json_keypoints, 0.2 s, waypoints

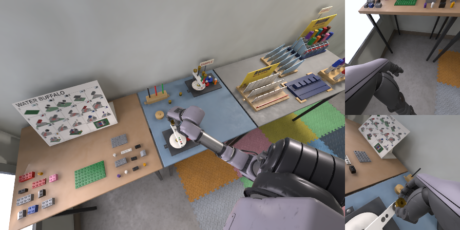R 420 -349 135, 4 0 -100, 99 -13 4, 20, tips 15 30 124, 22 65 125, 5 65 125, -12 43 56, -28 40 51. L 76 288 52, -41 -34 -84, -86 -17 49, 96, tips 15 12 123, 26 -105 124, 5 -106 125, -16 -106 122, -40 -102 103. Base. Head -53 60. Camera 200 -53 855, 30 -40 -87, -80 -60 0
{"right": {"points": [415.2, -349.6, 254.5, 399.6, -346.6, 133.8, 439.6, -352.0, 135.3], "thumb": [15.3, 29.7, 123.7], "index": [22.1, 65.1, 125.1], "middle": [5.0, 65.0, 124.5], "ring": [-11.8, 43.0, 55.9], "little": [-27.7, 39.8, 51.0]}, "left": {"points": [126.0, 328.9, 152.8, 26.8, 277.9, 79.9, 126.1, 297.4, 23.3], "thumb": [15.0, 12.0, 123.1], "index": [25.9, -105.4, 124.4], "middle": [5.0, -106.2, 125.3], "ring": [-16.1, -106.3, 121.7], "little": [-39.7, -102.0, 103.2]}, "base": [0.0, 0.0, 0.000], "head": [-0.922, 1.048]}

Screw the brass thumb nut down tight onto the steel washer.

{"right": {"points": [416.2, -349.1, 241.9, 407.6, -346.2, 121.5, 432.7, -349.6, 122.3], "thumb": [16.0, 43.3, 119.8], "index": [21.1, 57.8, 123.2], "middle": [5.0, 59.8, 122.7], "ring": [-11.7, 43.1, 55.9], "little": [-27.4, 39.6, 50.9]}, "left": {"points": [126.1, 328.3, 153.1, 26.9, 277.9, 79.7, 126.5, 297.2, 23.5]}, "base": [0.1, 0.7, 0.000], "head": [-0.918, 1.049]}
